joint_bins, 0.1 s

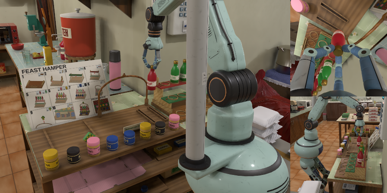R joints 8 22 89 2 61 -7, 510 -71 271, 1 0 -100, 100 -2 1, 21, tips 0 -20 146, 15 9 147, -15 9 147. Torso joints 282. Base. Camera -491 666 634, 75 -52 -40, -56 -83 3

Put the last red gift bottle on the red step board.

137 129 122 129 133 119 10 128 128 128 128 128 128 128 128 128 128 128 128 128
